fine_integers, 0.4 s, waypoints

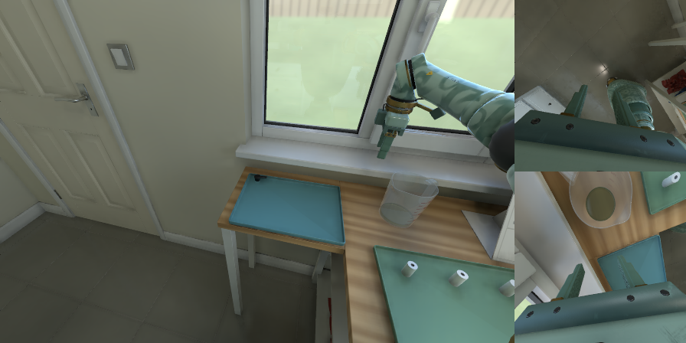R 517 -604 221, 0 0 -100, -66 75 0, 60. L 401 402 227, 0 1 -100, -1 -100 -1, 46. Base. Head -24 37. Camera 167 -36 553, 73 -33 -60, -41 -91 0
51722,-60396,22097,-11112,29379,22,6023,40130,40234,22673,-31350,85,-69,4587,0,0,0,-4210,6477

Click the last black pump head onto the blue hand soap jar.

51683,-60378,22139,-11111,29395,-6,6023,40131,40281,22665,-31365,85,-73,4587,3999,3033,2114,-4196,6476
